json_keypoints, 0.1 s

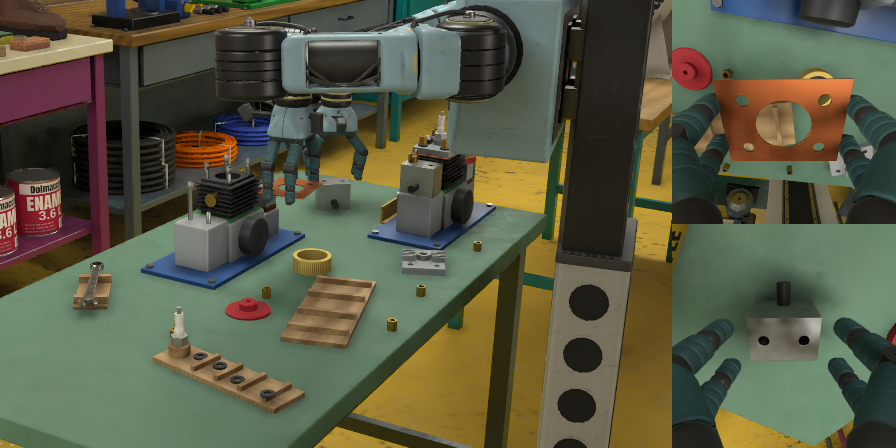R 420 -359 74, 0 0 -100, 91 43 0, 75, tips 19 -46 131, 19 46 131, -19 46 132, -19 -46 132. L 373 35 158, -1 0 -100, -4 -100 0, 91, tips 19 53 131, 19 -54 132, -19 -54 131, -19 54 132. Base. Camera -150 1585 648, 26 -91 -32, -96 -29 3
{"right": {"points": [419.7, -359.1, 193.9, 376.7, -379.2, 73.8, 463.1, -338.6, 74.0], "thumb": [18.6, -45.9, 131.1], "index": [18.6, 45.7, 131.3], "middle": [-18.6, 46.0, 131.5], "ring": [-18.6, -45.6, 131.6]}, "left": {"points": [374.2, 34.6, 278.2, 371.0, -20.2, 158.0, 375.7, 90.6, 158.4], "thumb": [18.5, 52.8, 131.1], "index": [18.6, -54.3, 131.7], "middle": [-18.6, -53.6, 131.2], "ring": [-18.6, 53.6, 131.9]}, "base": [0.0, 0.0, 0.000]}

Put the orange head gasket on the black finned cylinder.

{"right": {"points": [419.6, -359.1, 194.0, 376.3, -379.3, 73.9, 463.2, -338.5, 74.1], "thumb": [18.6, -45.7, 131.3], "index": [18.6, 45.6, 131.5], "middle": [-18.6, 46.4, 131.6], "ring": [-18.6, -46.0, 131.6]}, "left": {"points": [430.8, 9.9, 318.7, 425.9, -37.5, 198.6, 435.7, 57.9, 198.8], "thumb": [18.5, 43.3, 132.0], "index": [18.6, -40.6, 133.5], "middle": [-18.6, -38.6, 132.9], "ring": [-18.6, 41.1, 133.4]}, "base": [-0.1, -0.1, 0.000]}
